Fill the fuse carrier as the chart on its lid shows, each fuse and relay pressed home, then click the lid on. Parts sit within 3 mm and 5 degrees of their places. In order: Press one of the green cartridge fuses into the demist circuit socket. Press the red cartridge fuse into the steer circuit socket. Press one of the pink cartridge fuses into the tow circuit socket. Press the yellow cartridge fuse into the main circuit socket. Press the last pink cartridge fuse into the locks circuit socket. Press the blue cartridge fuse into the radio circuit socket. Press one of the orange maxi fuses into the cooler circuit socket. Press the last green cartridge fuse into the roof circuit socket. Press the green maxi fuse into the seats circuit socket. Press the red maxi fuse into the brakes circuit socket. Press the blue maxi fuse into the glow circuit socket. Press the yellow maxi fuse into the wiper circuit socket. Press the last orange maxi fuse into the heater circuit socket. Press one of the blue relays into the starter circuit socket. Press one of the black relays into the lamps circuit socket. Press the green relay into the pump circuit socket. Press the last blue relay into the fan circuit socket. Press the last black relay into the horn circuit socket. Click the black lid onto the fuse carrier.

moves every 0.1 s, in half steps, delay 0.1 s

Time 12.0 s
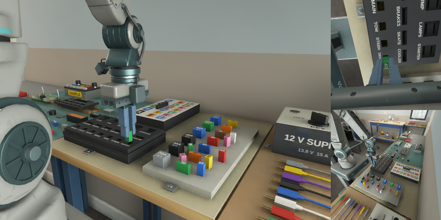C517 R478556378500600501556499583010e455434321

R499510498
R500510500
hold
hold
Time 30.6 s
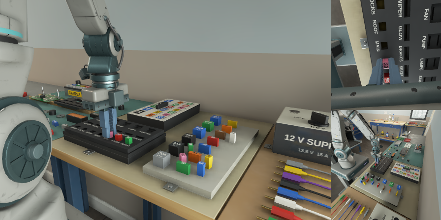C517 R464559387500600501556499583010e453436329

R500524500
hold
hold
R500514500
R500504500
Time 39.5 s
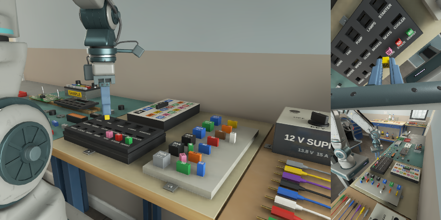C517 R461545390499600501538501408012e452434320

R477532512500432500500
R480534509500432500500
R487534505500442500500
R493532504500454500500
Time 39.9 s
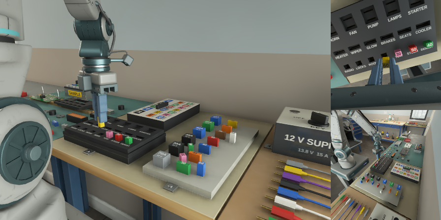C517 R457552392499600500575501434012e453435327

R498522501500472500500
hold
R499500498
hold
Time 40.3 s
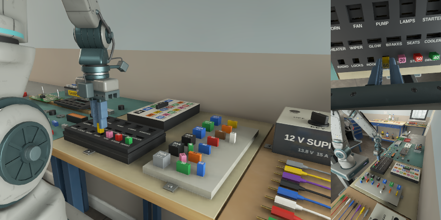C517 R457555392499600500583501444012e453436329

R500500500500500500500
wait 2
R500504500
R500508500
R500510500
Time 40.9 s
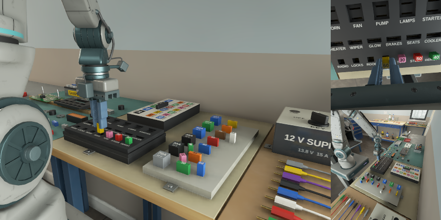C517 R457555392499600500583501444012e453436329

R500510500e493502509
R500510500
hold
R502504499
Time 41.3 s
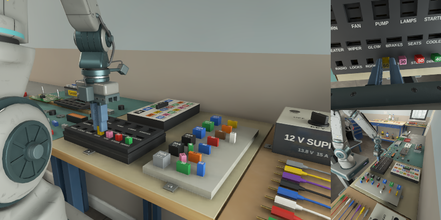C517 R456557392499600500583500444012e453436331

hold
hold
hold
R500508500
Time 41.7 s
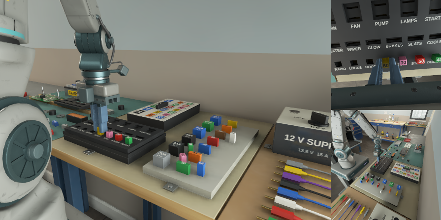C517 R457558392499600500583501444012e453436331

R500516500
R500522500
R500520500
R500524500
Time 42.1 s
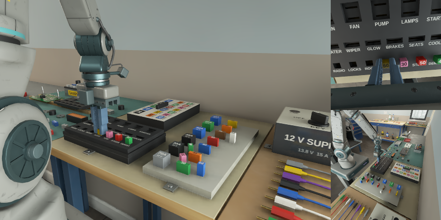C517 R457559392499600500583501444012e453437333

R500526500
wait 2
R500516500
R500506500500500500500
R500502500
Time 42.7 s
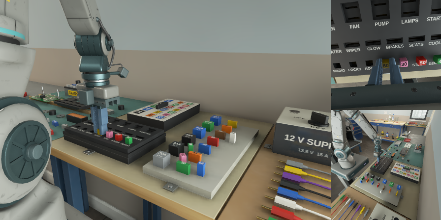C517 R457559392499600500583501444012e453437332

R500498500
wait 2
R500498500500500500510
R500498500500500500507
hold
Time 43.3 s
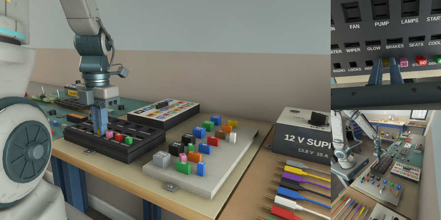C517 R457559392499600500583501444022e453437332

hold
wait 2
R502476499
R503452498500502500500
R512438493500518500500
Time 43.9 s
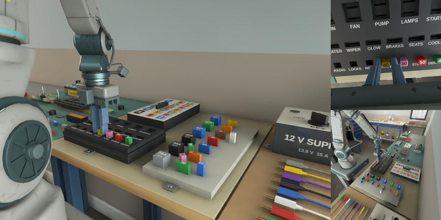C517 R457556392499600500583501444019e453436328

R522442487500534500500
R534452480500552500500
R545462474500562500500
R552476469500566500500
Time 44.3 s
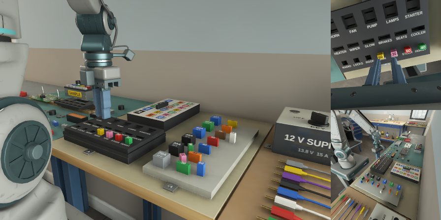C517 R462545389499600501565501424019e452434318

R556484469500568500500
R555492467499568498500
R557496466499568498500
R557502466500566500500
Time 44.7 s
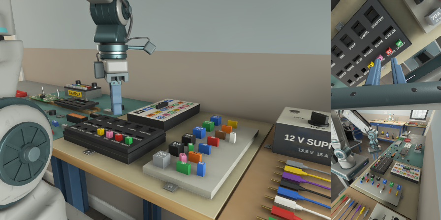C517 R472542383500600501523501403019e452433313

R557504466500566500500
R556506465500566500500
R557510466499568498500
R557512466499568498500
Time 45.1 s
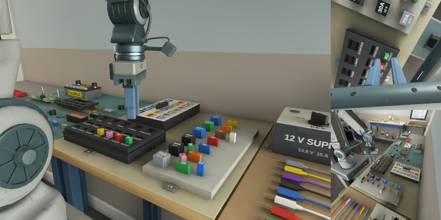C517 R484543376499600501477501403019e453433311

R557514466499568498500
R555516467500566500500
R555520467500566500500
R553522468500566500500
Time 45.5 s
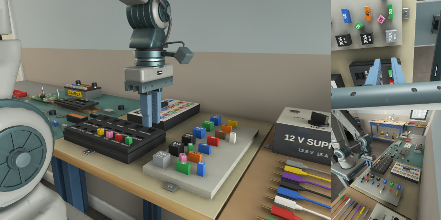C517 R495546369500600501435501424019e455433313

R553524468499568498500
R550528470499568498500
R546532473500566500500
R534532480500556500500
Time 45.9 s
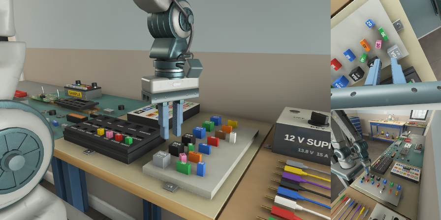C517 R505551363500600501408501462019e459434318

R524526486499544498500
R511516496499526498500
R505508497500512500500
hold
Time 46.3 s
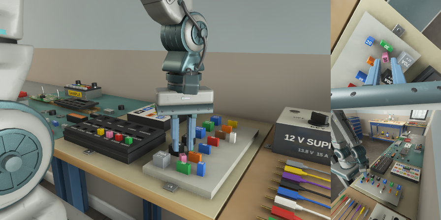C517 R510556360501600500401501488019e462435321

R500500500
hold
hold
hold
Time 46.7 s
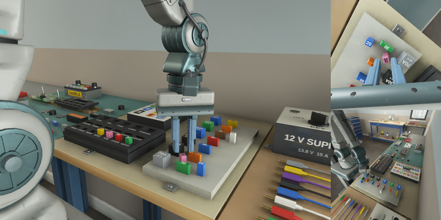C517 R510556360501600500401501488019e462435321

R500514500
R500528500502500499500
R499530498
R499520498
R500510500
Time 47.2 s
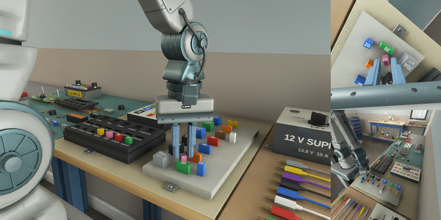C517 R510561360501600501401501488019e464436324

hold
hold
hold
R500500500500500500480
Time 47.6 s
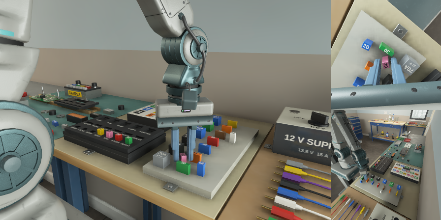C517 R510561360501600501401501488019e465436325

hold
hold
hold
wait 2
R498474501
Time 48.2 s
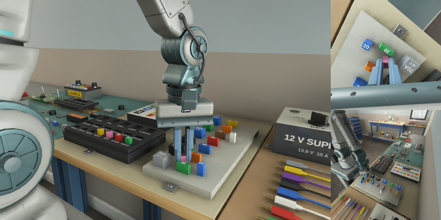C517 R510562360501600501401501488010e465436325

R491448505500504500500
R473438514500516500500
R454448525500532500500
R442462536500548500500
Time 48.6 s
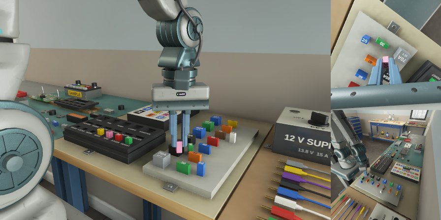C517 R505551363501600501400501499010e458434316

R437472539501558502500
R436480540501562502500
R434484541501564502500
R433488540500564500500
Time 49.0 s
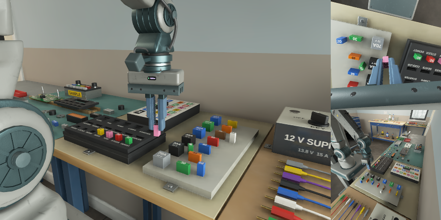C517 R492546371501600501408501539010e454433313

R433492540501564502500
R432496542501564502500
R432498542501564502500
R431500541500564500500
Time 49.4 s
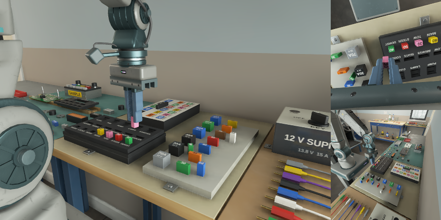C517 R479545379501600501434500575010e453433314

R433500540500564500500
R431502541501566502500
R432506542501566502500
R432508542501564502500
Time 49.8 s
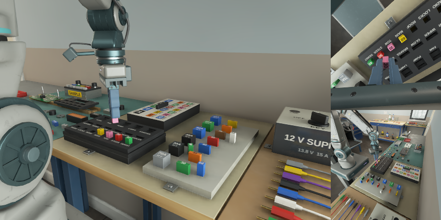C517 R465546388501600500473500596010e452434319

R433510540501564502500
R433514540501564502500
R435518539500564500500
R439524538500564500500
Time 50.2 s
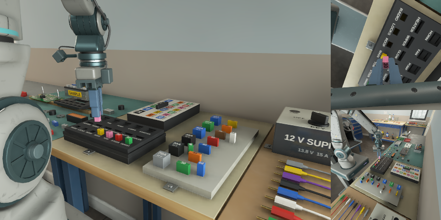C517 R452548396500600500516500599010e451435327

R444528535500562500500
R459530524503554501500
R476528514503544501500
R491518505501526502500
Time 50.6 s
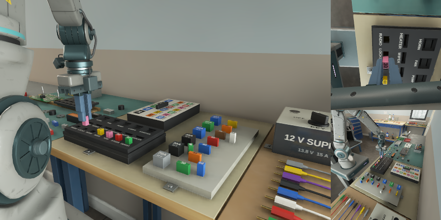C517 R443554401500600501552499586010e449438335

R498508501500512500500
hold
hold
hold
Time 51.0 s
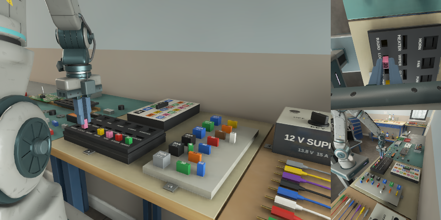C517 R443555402500600501556499583010e449438336

hold
R500502500
R500504500
R500508500
R500510500
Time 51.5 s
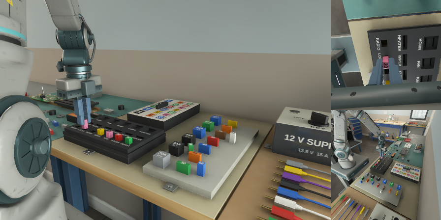C517 R443556402500600501556499583010e449438337

R500510500
R500506500
R500504500
hold
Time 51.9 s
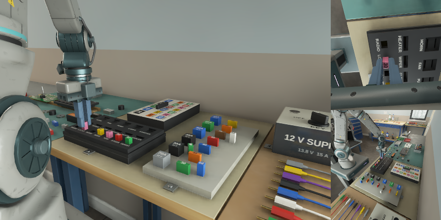C517 R443557402500600501556499583010e449438338

hold
hold
R500508500
R500516500
R502522499
